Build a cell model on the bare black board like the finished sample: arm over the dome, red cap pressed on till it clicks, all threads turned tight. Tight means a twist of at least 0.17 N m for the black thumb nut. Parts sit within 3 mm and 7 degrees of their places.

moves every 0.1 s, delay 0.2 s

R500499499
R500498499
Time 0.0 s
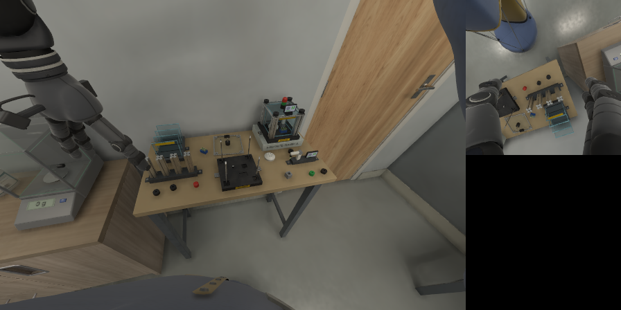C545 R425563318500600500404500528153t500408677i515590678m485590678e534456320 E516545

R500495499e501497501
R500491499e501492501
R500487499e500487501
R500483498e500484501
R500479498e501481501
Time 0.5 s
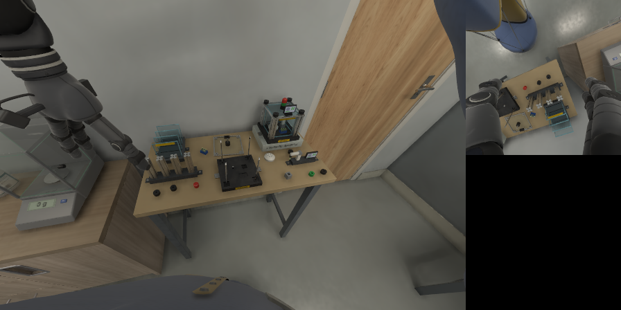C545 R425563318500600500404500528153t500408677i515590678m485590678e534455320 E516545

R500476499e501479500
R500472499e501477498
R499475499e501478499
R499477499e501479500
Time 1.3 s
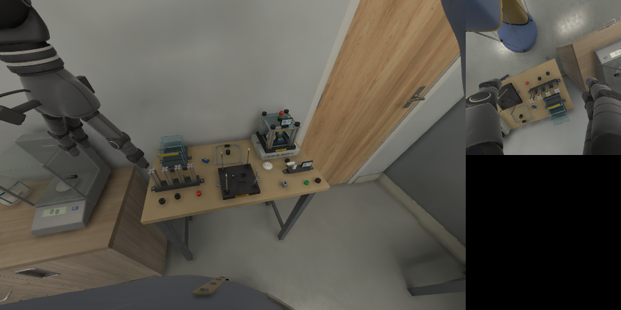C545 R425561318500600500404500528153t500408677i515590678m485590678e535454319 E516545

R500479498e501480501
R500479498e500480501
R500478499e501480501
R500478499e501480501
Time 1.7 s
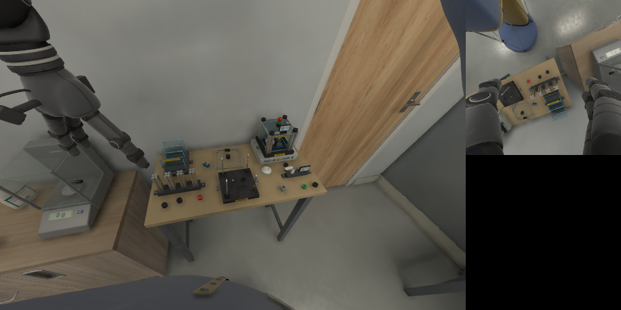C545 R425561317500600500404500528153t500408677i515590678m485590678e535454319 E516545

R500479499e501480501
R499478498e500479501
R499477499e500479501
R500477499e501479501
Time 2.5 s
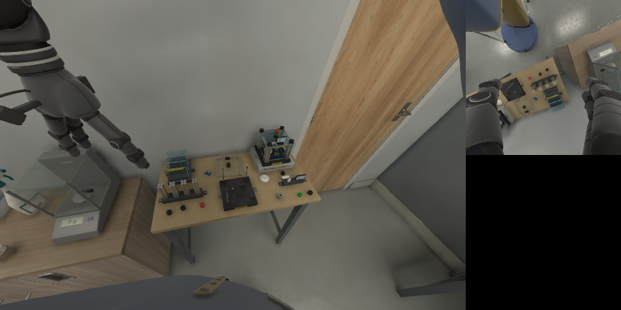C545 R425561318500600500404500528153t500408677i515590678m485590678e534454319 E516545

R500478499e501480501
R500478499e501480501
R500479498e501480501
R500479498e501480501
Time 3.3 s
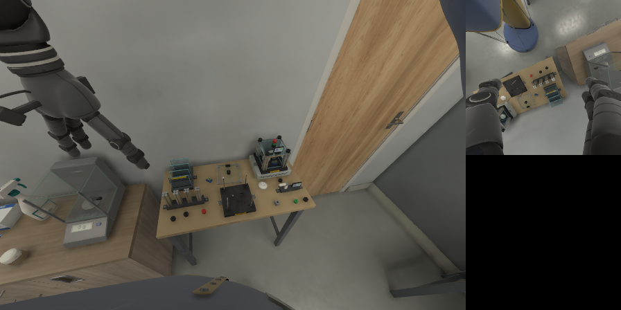C545 R425561317500600500404500528153t500408677i515590678m485590678e535454319 E516545

R500480498e501481502
R500484498e500483503
R500488499e500487503
R500492499e501492502
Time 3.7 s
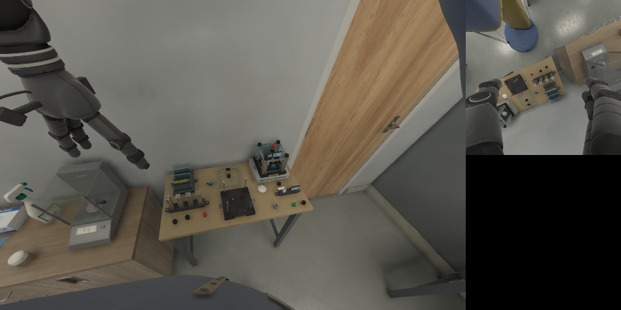C545 R425562317500600500404500528153t500408677i515590678m485590678e534455320 E516545

hold
hold
hold
B499500504
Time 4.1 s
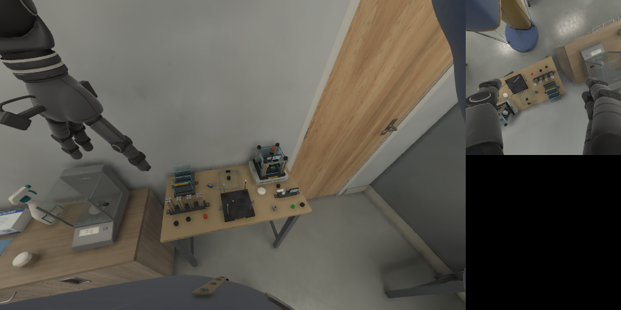C545 R425563317500600500404500528153t500408677i515590678m485590678e534456320 E516545

B495501515
B490501531
B485502545
B481502557
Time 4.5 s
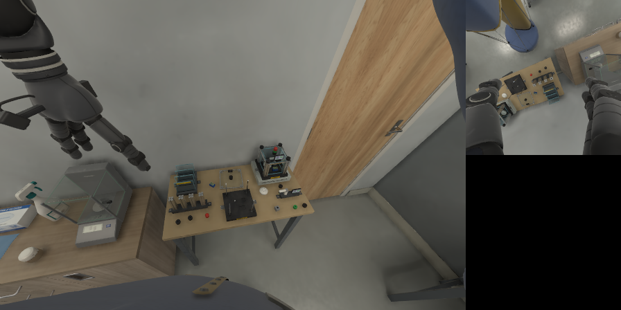C545 R425563317499600500404499528153t500408677i515590678m485590678e533456319 E516545

B478502566
B476502572
B476503575
B477503572
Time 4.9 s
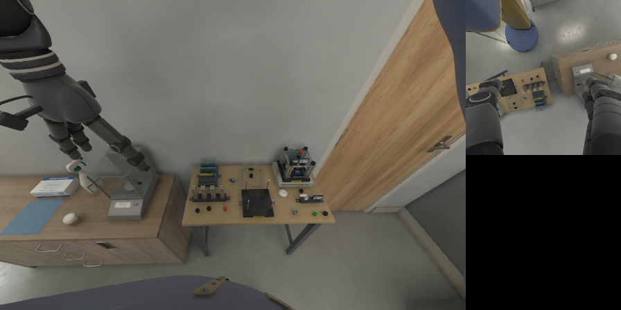C545 R425563317500600500404500528153t500408677i515590678m485590678e534456319 E516545

B478502566
B481502557
B485502545
B490502531
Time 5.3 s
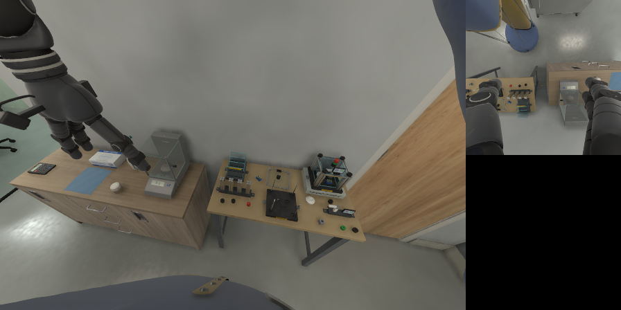C545 R425563318500600500404500528153t500408677i515590678m485590678e535456320 E516545

B495501515
hold
hold
hold
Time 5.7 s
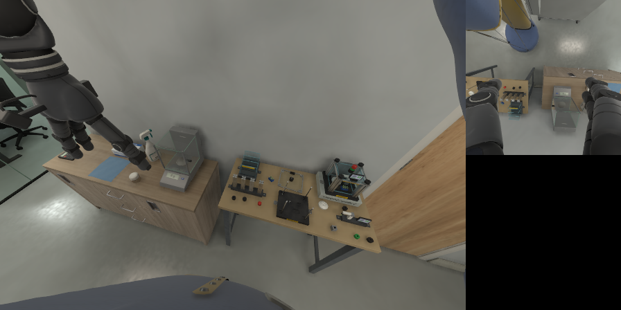C545 R425563318500600500404500528153t500408677i515590678m485590678e535456320 E516545

hold
hold
hold
hold
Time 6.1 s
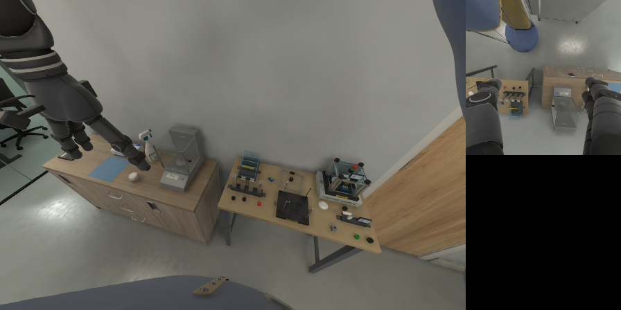C545 R425563317500600500404500528153t500408677i515590678m485590678e534456320 E516545

hold
E499500
E486501
E459504
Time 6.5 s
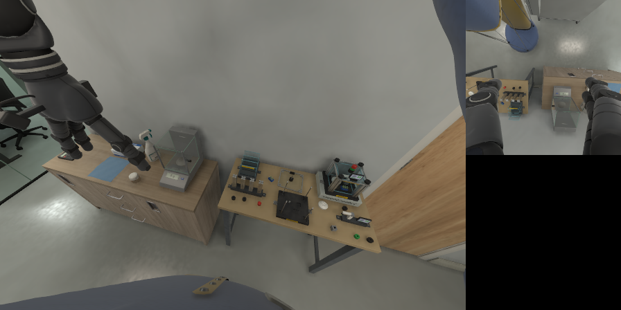C545 R425563317500600500404500528153t500408677i515590678m485590678e534456320 E516545

E427508
E403510
E399511
E416509
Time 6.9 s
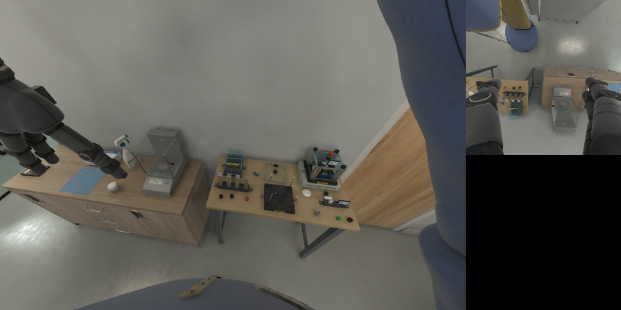C546 R407562298500600500400500504153t500408677i515590678m485590678e512456326 E502546

hold
hold
hold
hold
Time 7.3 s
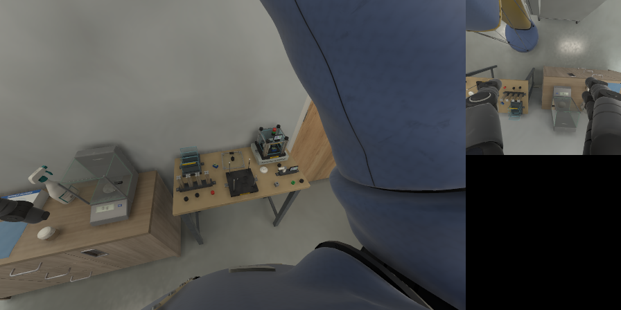C548 R392562270500600500403500476153t500408677i515590678m485590678e485455327 E486548

hold
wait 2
R505502502t500506500i500494500m500494500
R510505506t500512500i500488500m500488500
R519510513t500511500i500489500m500489500
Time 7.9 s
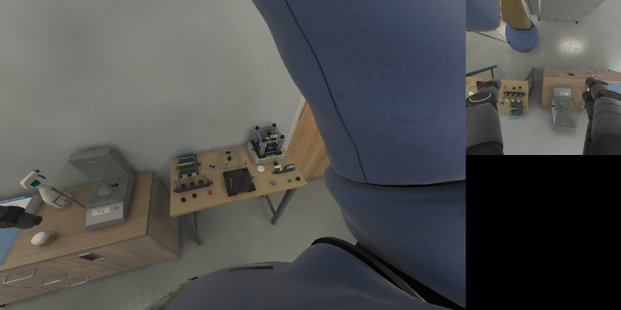C548 R392562270500600500403500475153t500410677i515588678m485588678e485455328 E486548

R527515521t500509499i500490499m500490499
R535519527t500507499i500489499m500489499
R539521529t500506500i500489500m500489500e532510532
R540522530t500506500i500488500m500488500e534510531
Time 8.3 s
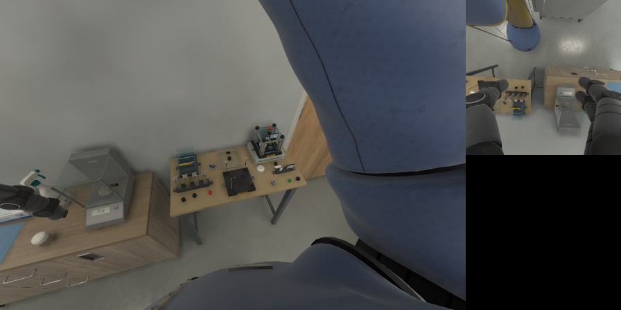C548 R402569278499600500403499475127t500424677i515573678m485573678e493459338 E486548

R539522529t500507500i500488500m500488500e534512531
R539522529t500508500i500488500m500488500e535513530
R538522530t500508500i500488500m500488500e536514528
R538522530t500509500i500488500m500488500e537514526
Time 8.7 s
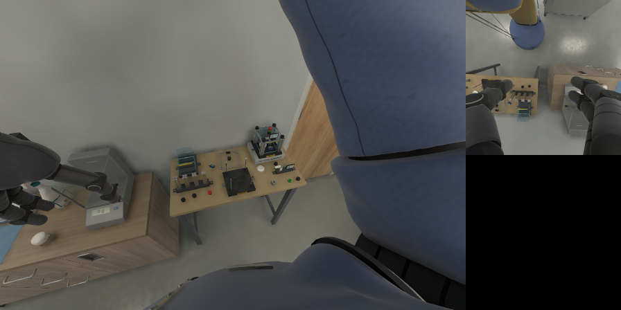C548 R419579291499600500403499475103t500432677i515558678m485558678e508464351 E486548

R538522530t500509500i500488500m500488500e537515525
R538523530t500510500i500488500m500488500e539516524
R538523529t500510500i500488500m500488500e540517522
R538522529t500510500i500489500m500489500e541517520
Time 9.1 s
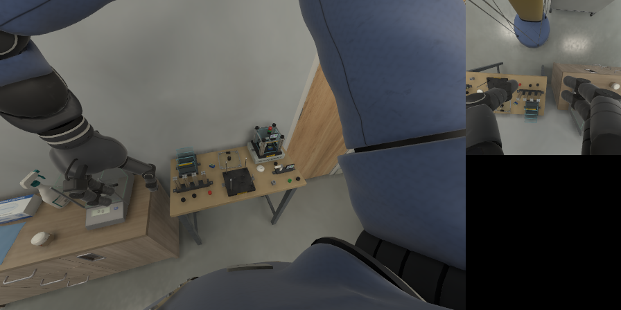C548 R435589305499600500403499475078t500443677i515544678m485544678e524470362 E486548

R538522530t500512500i500495500m500495500e542517519
R537522530500501499500t500512500i500496500m500496500e543518518
R537522529t500512500e543519515
R538523529t500502499i500496499m500496499e545520514
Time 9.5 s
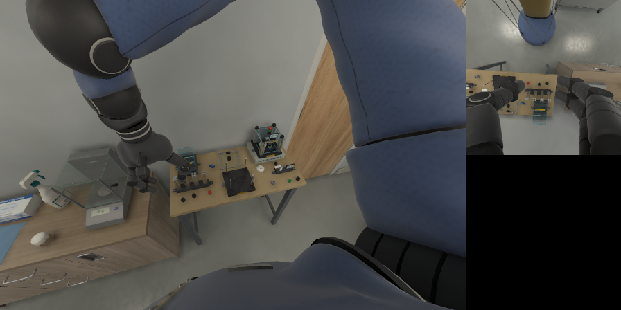C548 R451598318499600500403499476055t500457677i515534678m485534678e541477369 E486548

R538523530t500509498i500491498m500491498e546520512
R537522530t500503500i500499500m500499500e546521510
R537522530t500509499i500496500m500496500e547522508
R537521529t500499501i500505501m500505501e548522506
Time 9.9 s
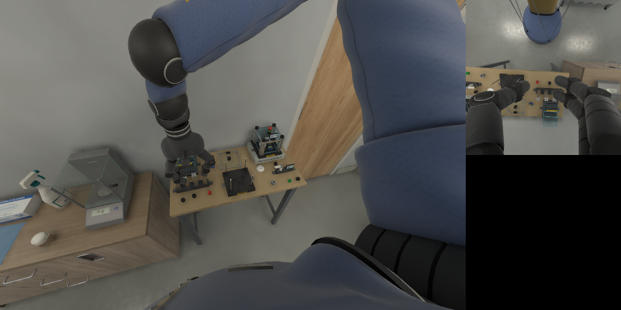C548 R468609331499600499403499476040t500466676i515528677m485528677e561486374 E486548

R537522529e549523504
R538523530e549523501
R538522530e549523499
R538522530e549523497
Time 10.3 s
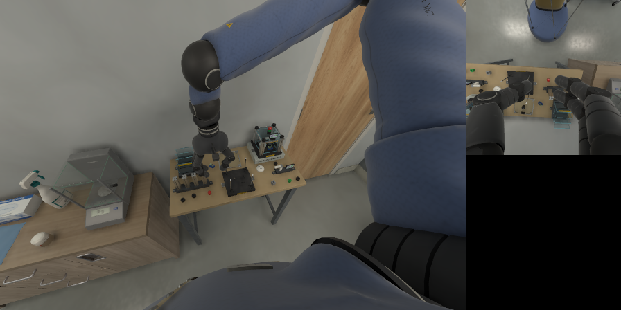C548 R484618345499600499403499476044t500466676i515532678m485532678e581495376 E486548

R537522529e547523495
R537522530e546523493
R535521528e543522492
R529517523e535518492
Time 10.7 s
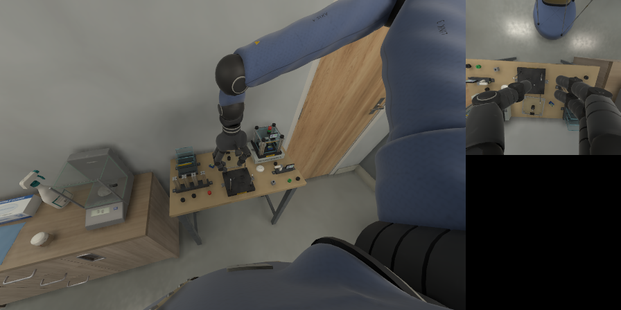C548 R500628358499600499403499476045t500466677i515533678m485533678e600505373 E486548

R520511517
R512507510
R507504505
R503501502
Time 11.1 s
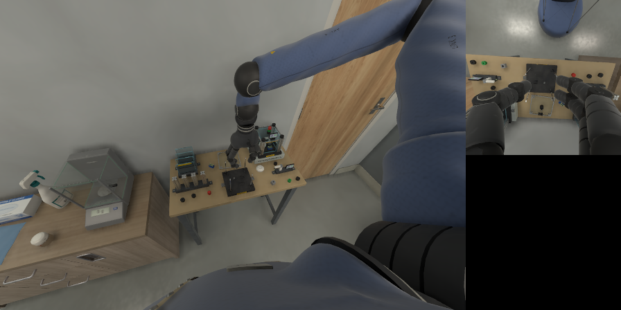C548 R510634366499600499403499476045t500466677i515533678m485533678e610510371 E486548

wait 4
R499499498
hold
R498498497
hold
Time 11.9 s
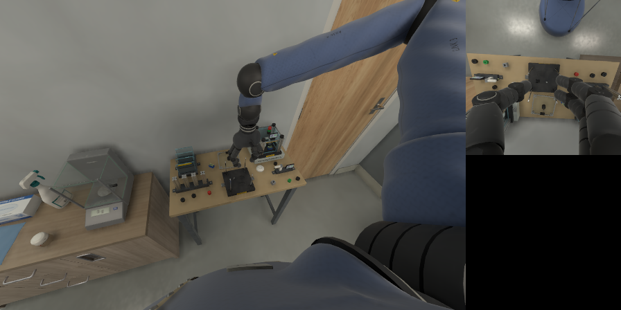C548 R511635367500600500403500476045t500466677i515533678m485533678e611511370 E486548

R498498497
hold
hold
R499499499t500501500
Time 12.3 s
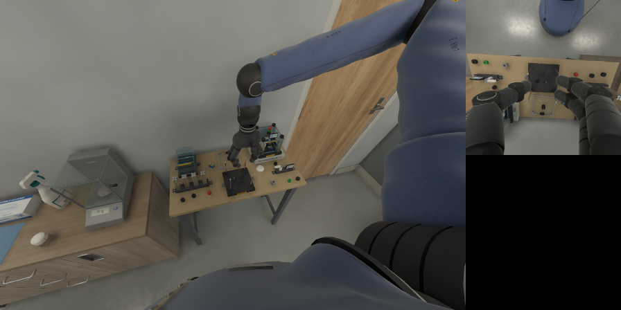C548 R511635367500600500403500476045t500466677i515533678m485533678e611511371 E486548

R496502502500499500500t500502500i500499500m500499500
R492506506500497500500t500506499i500496500m500496500
R486513512500494500500t500502500i500499500m500499500
R480520518500490501500t500499500e483511511
R474526524500487501500
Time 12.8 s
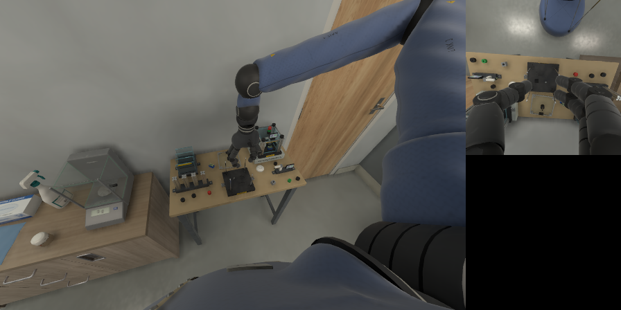C548 R509637369500600500404500473039t500469676i515531678m485531678e607513373 E486548

R470528527500486501500
R469529529500485501500
R469530530500485501500
R469530529500485502500e468519513
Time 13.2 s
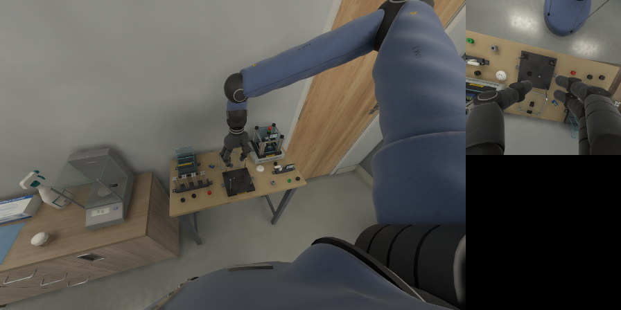C548 R498648380499600498410499456042t500467676i515531678m485531678e595520380 E486548

R469530529500484502500
R468530530501484502500
R468531529501485502500
R469531529501485502500e465520509
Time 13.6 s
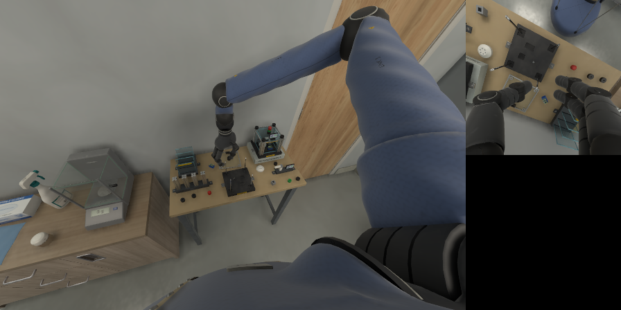C548 R485662393499600496423496436042t500467676i515531678m485531678e580527385 E486548

R470531529501485502500e463521508
R470532528501485502500e463521506
R471534527501486502500
R474537524501487502500
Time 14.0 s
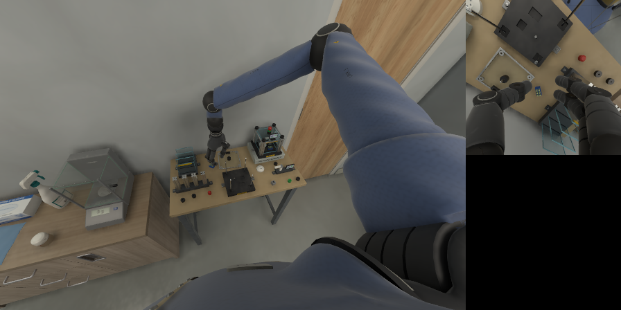C548 R472676405498600495439495421042t500467676i515531678m485531678e564536389 E486548

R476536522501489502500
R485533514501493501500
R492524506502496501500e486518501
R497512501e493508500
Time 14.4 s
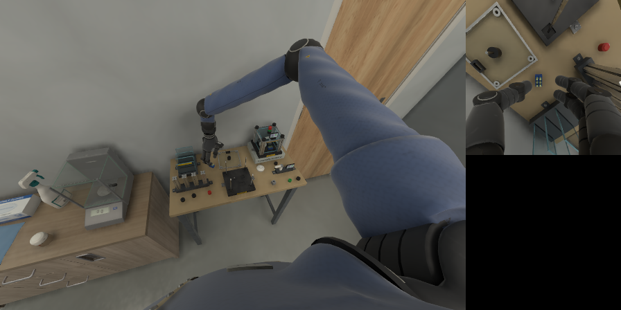C548 R462691415497600494454493412042t500467676i515531678m485531678e551546390 E486548

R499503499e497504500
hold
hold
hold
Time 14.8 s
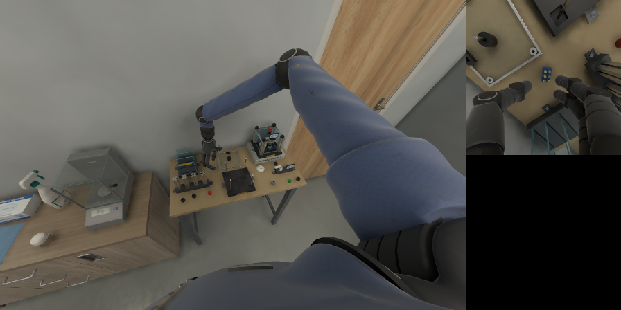C548 R461697417496600495456494411042t500467676i515531678m485531678e549549390 E486548

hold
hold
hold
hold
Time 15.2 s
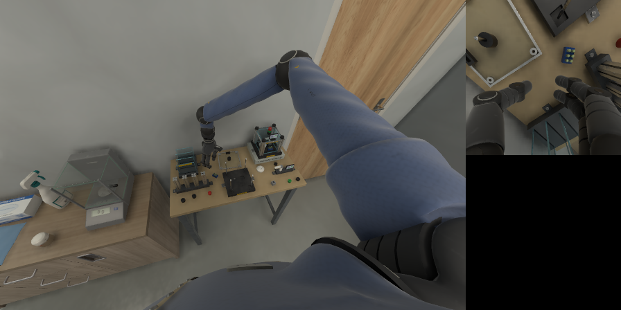C548 R461697417496600495455494411042t500467676i515531678m485531678e549549390 E486548

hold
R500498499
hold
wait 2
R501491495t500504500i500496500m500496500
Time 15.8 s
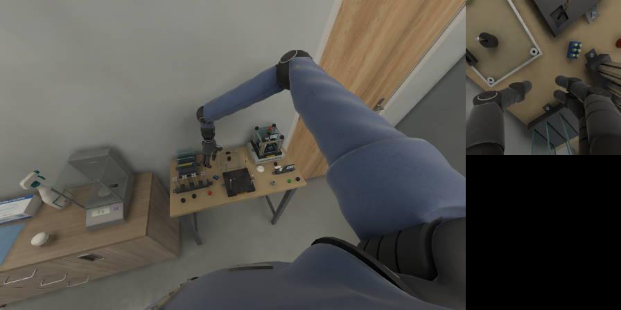C548 R461697417496600495455494411042t500467676i515531678m485531678e549549390 E486548

R503482490
R506470482500498500500t500504500i500496500m500496500
R509464474499497499500
R512464465500496499500t500509497i500493498m500493498e520475498
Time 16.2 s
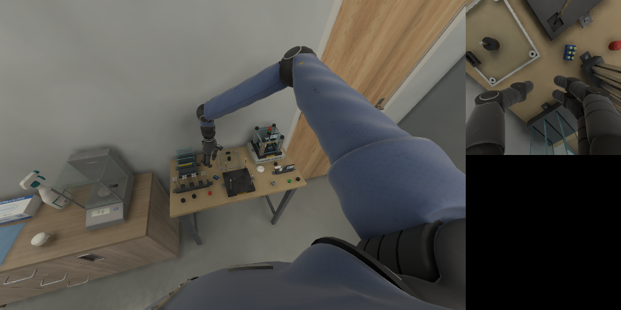C548 R463691413496600496456494410035t500471676i515528678m485528678e553544389 E486548

R514473459500496499500t500502500i500499500m500499500e518478497
R514492462499496499500t500507498i500495499m500495499
R511511471499497499500t500499501i500500501m500500501
R506528483499498499500t500497501i500501501m500501501
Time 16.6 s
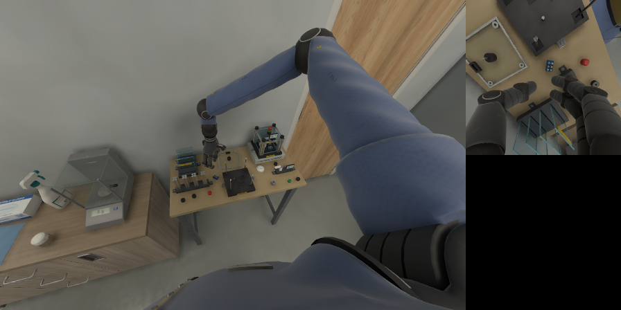C548 R468679399497600496461495408026t500476675i515524677m485524677e561534389 E486548

R501537494
R499534499t500497501e491526502
R499525498i500501500m500501500e493519501
R500512498e499509501
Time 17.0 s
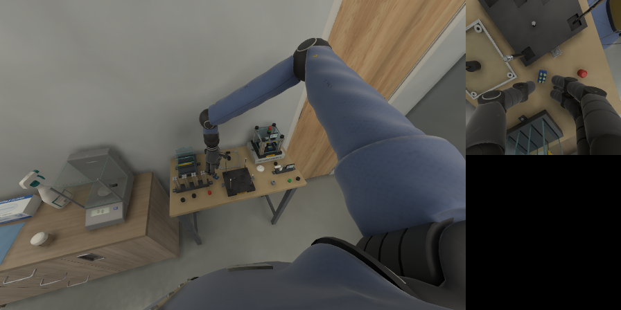C548 R470693394498600495463495407029t500474676i515525678m485525678e559544389 E486548

hold
hold
R499500498
hold
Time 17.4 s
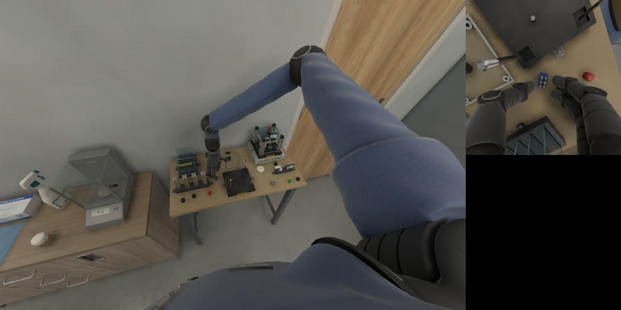C548 R470697394498600495463495407030t500473676i515525678m485525678e559546390 E486548

hold
hold
hold
R499507499499499501500
R498516499499498502500
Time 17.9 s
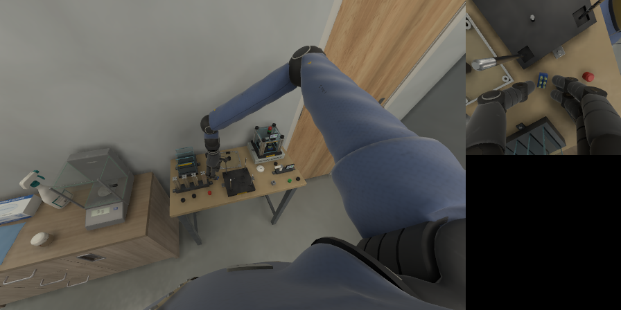C548 R470697394498600495463495407030t500473676i515525678m485525678e559546390 E486548

R499519499
R499514499
R499506499
hold
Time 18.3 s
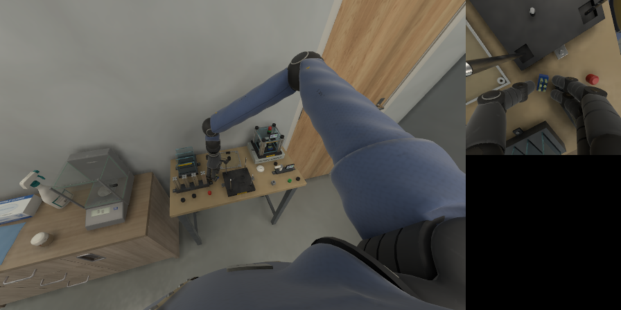C548 R470704394496600494465493407030t500473676i515525678m485525678e558552390 E486548

hold
R499500499t500504500i500496500m500496500
Rt500505500i500495500m500495500
hold
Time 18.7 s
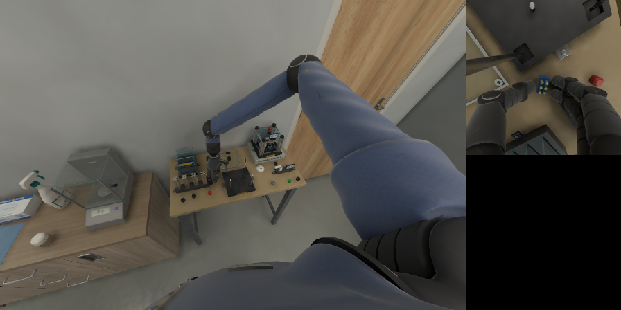C548 R470705395496600494465493407030t500473676i515525678m485525678e558552390 E486548

R500499499t500505500i500495500m500495500
Rt500505500i500495500m500495500
Rt500505500i500495500m500495500
Rt500501500i500499500m500499500
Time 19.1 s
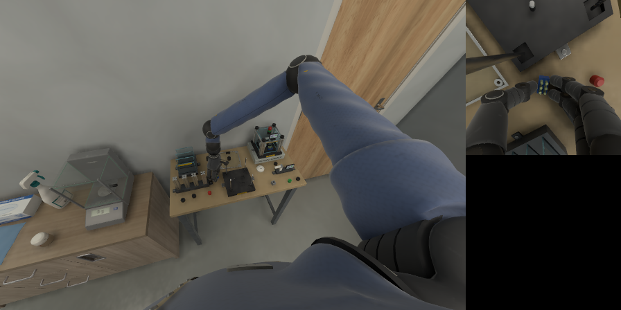C548 R470705395496600494465493407018t500479677i515520678m485519678e558552390 E486548

Rt500505497i500496498m500497498
Rt500509496i500493497m500494497
Rt500512495i500491496m500491496
Rm500492497
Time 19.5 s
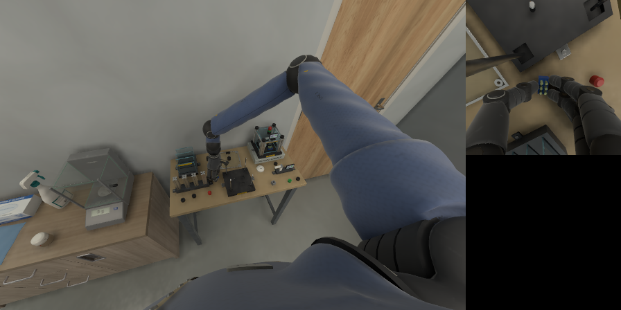C548 R470705395496600494465493407016t500480676i515519678m485518678e558552390 E486548

R499496499
R499487499
R500474499
R500459498e507472499
R500448498e510464498
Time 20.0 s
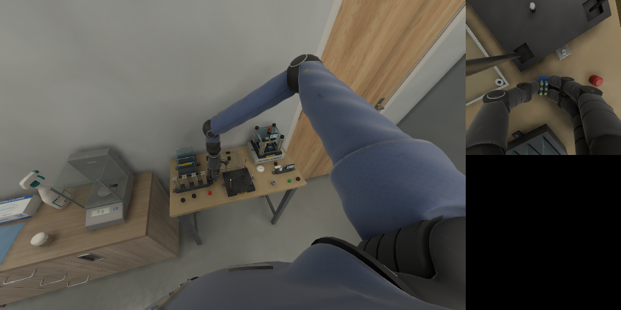C548 R470702395496600494465493407015t500481676i515518678m485518677e560549390 E486548

R503443498499498500500e511461496
R509444497499496499500
R520450493499490499500
R533459488498483499500
